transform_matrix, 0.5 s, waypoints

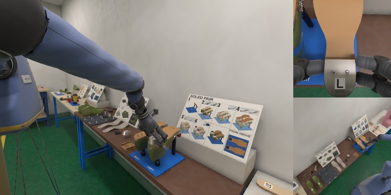R 783 -364 166, 49 15 -86, 29 -96 -1, 46, tips 0 -38 163, 15 29 158, -15 32 159. Base. Camera 464 -1004 537, 36 91 -19, 93 -36 3
matrix: 0.825 0.287 0.486 0.783 0.245 -0.958 0.150 -0.364 0.509 -0.005 -0.861 0.166; gripper: 0.046; thumb: 0.000 -0.038 0.163; index: 0.015 0.029 0.158; middle: -0.015 0.032 0.159
base: 0.000 0.000 0.000

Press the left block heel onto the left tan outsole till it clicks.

matrix: 0.829 0.285 0.481 0.784 0.244 -0.959 0.146 -0.365 0.502 -0.004 -0.865 0.164; gripper: 0.031; thumb: 0.000 -0.006 0.144; index: 0.015 0.006 0.149; middle: -0.015 0.011 0.152
base: 0.000 0.000 0.001
